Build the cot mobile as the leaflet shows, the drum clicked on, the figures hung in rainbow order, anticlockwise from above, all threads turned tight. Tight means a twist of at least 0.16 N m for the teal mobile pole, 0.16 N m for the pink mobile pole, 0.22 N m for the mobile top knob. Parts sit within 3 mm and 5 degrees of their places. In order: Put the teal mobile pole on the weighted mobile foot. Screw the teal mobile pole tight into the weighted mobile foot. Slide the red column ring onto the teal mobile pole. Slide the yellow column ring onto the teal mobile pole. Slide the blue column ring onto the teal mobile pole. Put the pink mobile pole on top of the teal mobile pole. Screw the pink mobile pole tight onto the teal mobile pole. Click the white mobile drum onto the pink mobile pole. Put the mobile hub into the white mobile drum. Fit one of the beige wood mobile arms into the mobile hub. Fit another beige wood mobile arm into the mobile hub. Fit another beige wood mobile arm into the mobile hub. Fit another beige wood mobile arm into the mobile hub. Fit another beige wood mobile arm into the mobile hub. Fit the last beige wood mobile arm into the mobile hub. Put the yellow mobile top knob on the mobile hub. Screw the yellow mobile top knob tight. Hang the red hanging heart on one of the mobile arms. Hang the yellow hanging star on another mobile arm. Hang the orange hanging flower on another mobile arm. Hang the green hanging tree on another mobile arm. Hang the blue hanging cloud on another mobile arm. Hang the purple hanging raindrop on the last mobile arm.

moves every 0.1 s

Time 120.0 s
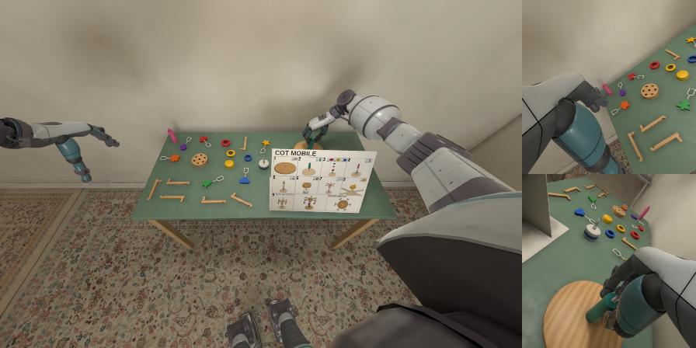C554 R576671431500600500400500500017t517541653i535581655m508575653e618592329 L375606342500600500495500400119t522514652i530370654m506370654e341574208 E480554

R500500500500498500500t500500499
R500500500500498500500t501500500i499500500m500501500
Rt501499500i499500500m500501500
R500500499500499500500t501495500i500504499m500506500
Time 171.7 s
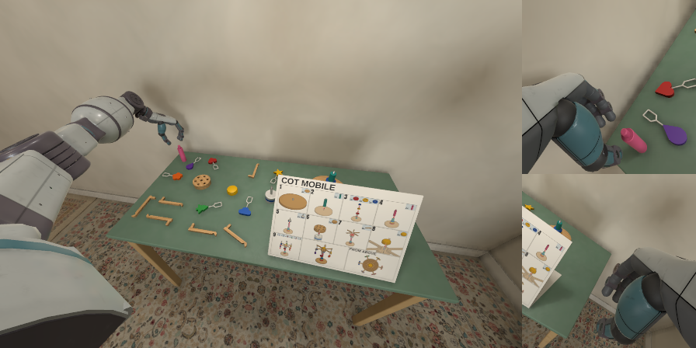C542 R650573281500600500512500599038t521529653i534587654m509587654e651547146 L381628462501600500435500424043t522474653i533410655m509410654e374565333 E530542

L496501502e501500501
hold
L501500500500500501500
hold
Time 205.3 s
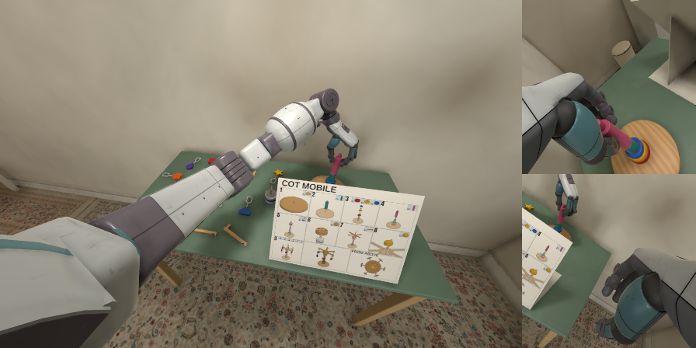C542 R650573281500600499512500599038t521529653i534587654m509587654e651547146 L585616400500600501412500548019t522460653i534420654m509422654e481587348 E530542

L501500501499543501500t500501500i500500501m500500501
L500500502500537501500i500499500m500499500
L500501500500514501500t500501500i500500499m500499500
L499499500500486501500t500501500i500499500e478514504
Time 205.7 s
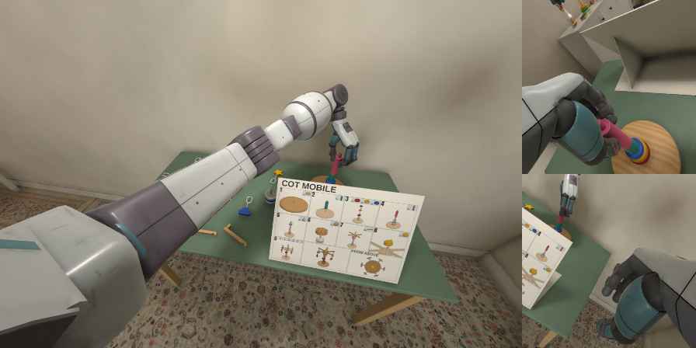C542 R650573281500600500512500599038t521529653i534587654m509587654e651548146 L585616401501600500444500583022t522463653i534419654m509421654e496570348 E530542

L496501500500466501500t500501500i500498500m500498500
L497499499500457499500t500504500i500495500m500496500
L499500498500451499500m500496500e453556492
L500499497500449499500e465558483
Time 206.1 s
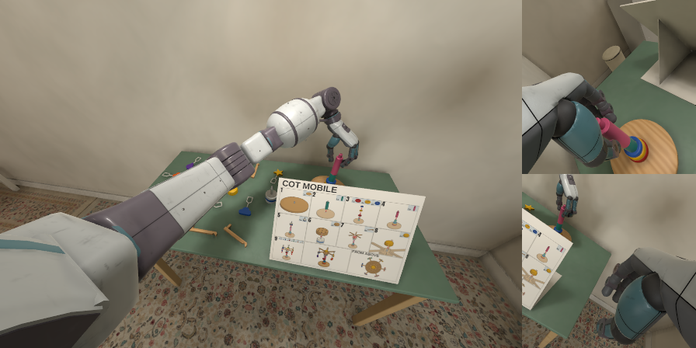C542 R650572281500600500512500599038t521529653i534587654m509587654e652547146 L585616400499600500409499541030t522466653i534414654m509416655e478586349 E530542

L501500497500449498500t499501500m500500499
L501498498501449498500t499496500i500504500m500505499
L500499499501449499500i500507500m500505500
L501499498501449499500i500504500
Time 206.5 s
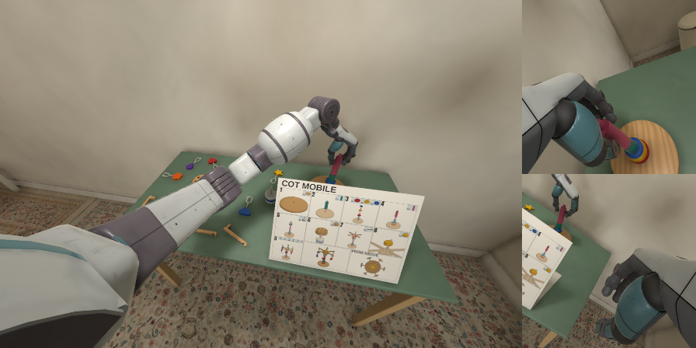C542 R650573281500600500512500599038t521529653i534587654m509587654e651547146 L585617400499600499404499472025t521464653i534417654m509419654e468602343 E530542

L502499498501448499500t500498500i500504500m500499500
L503499498501455499500i499500500m500501500
L502498499502474499500t501496499i499502499m500503499
Lt501491498i499503499m500505499
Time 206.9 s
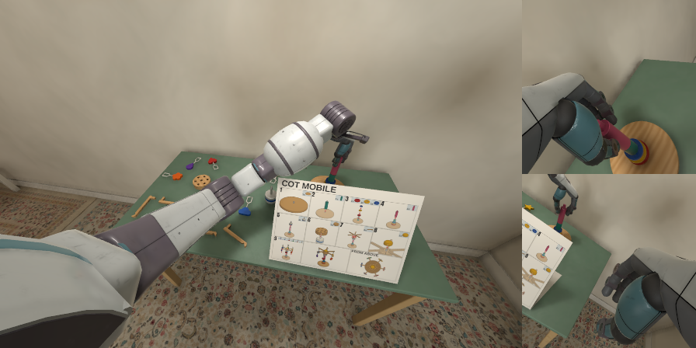C542 R650573281500600500512500599038t521529653i534587654m509587654e651547146 L585617399500600499435499424022t521462653i533419654m509420654e471607339 E530542

L500499500501498500500i500504499m500504498
Lm499505498
Lt500495499m499504499
hold
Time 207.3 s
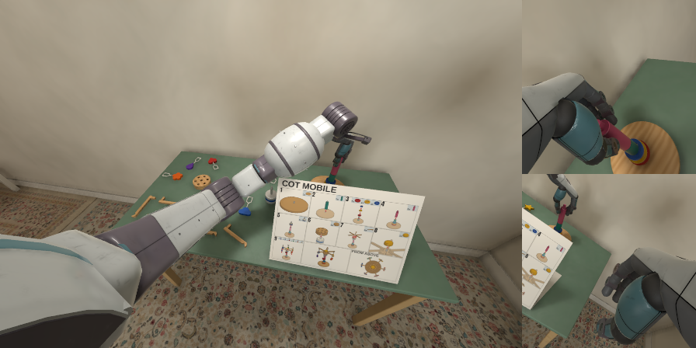C542 R650573281500600500512500599038t521529653i534587654m509587654e651547146 L585617399500600500436500423020t522461653i534420654m509421654e471607339 E530542

Lm500503499
Lt500493498m500504499
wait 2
L500499500500522500500
L499499501500543500500
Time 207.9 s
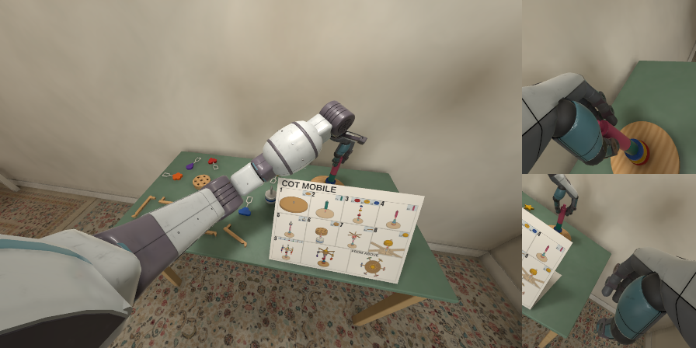C542 R650573281500600500512500599038t521529653i534587654m509587654e651547146 L585616399499600500423500436020t521461653i534421654m508421654e470607340 E530542

L498499502499552500500
L498499502499551500500t500491497i499503499m500505498
L499499502499550500500t500490497i499504499
L500500502499550500500
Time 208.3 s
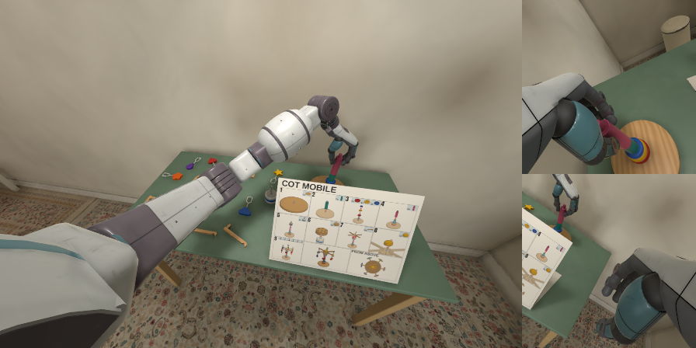C542 R650573281500600500512500599038t521529653i534587654m509587654e651547146 L585616400499600501400499502019t522460652i533420654m508421654e469598345 E530542

L500500502499551500500i499505499
L501500502499552500500t499491498
L501500501499550500500t500495499i500502500m500503499e545447509
L501500501499544501500t500501500i500500499m500501500
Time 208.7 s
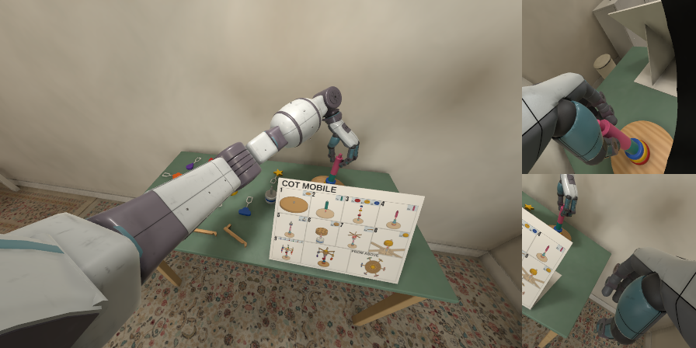C542 R650573281500600499512500599038t521529653i534587654m509587654e651547146 L585616400501600500425500566020t523461653i534420654m508421654e484582349 E530542

L501500502500539501500i500499500m500499500
L501500501500520501500t500501500m500499500
L499499500500491501500t500501500i500499500m500498500e485503506
L496500500500470501500m500498500
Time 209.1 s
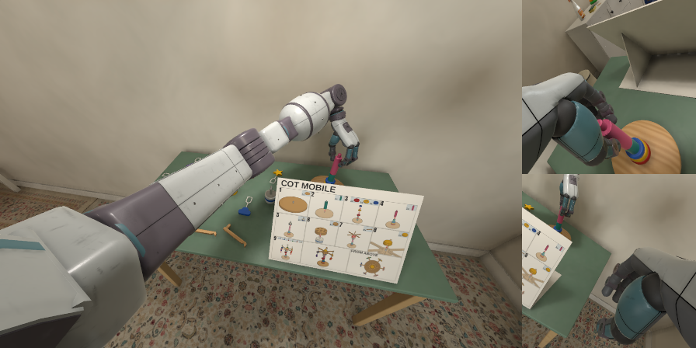C542 R650573281500600500512500599038t521529653i534587654m509587654e651548146 L585616401500600500433499575023t523463653i534418654m508420654e493572349 E530542

L496500499500460500500t500503500i500496500m500496500
L498500498500454499500
L501500497500450499500i500497500e455549493
L501500497500449498500i500499500m500499500e472555482
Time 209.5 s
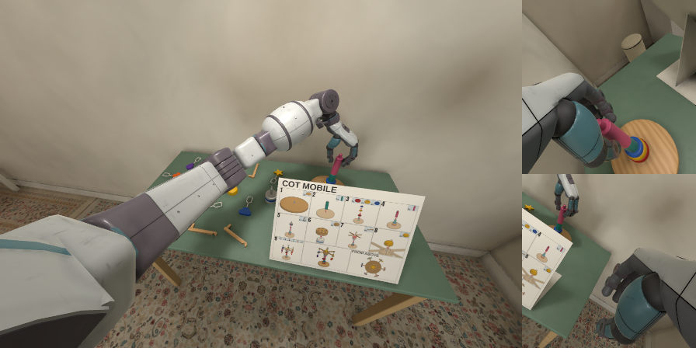C542 R650572281500600500512500599038t521529653i534587654m509587654e651547146 L585616400499600500402499521030t522466653i534414654m508416654e473587350 E530542

L501500497500449498500t499498500i500502500m501503500e482550479
L500499498500449499500t499497500i500506500m501505500
L500499498501450499500i500503500
L501500498501449499500t500497500i500504500m500504500
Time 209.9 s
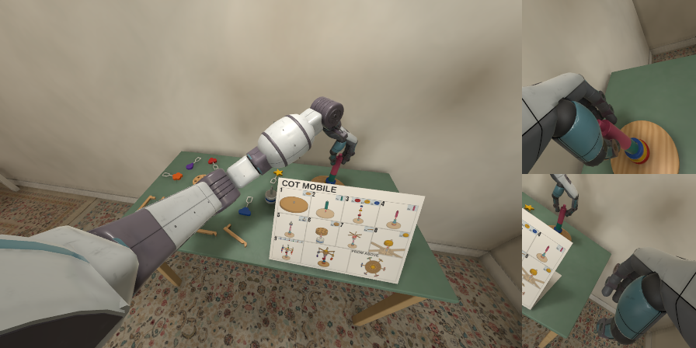C542 R650572281500600500512500599038t521529653i534587654m509587654e651547146 L585616400500600499412499453023t522463653i534418654m509420655e468602343 E530542

L502500498501451499500i500504501m499500500
L502500498501467500500t500501500i500499500m500501499
L501500499501486500500t500497499i499500499m500503498
L500500500t501492498i499502499m500506498
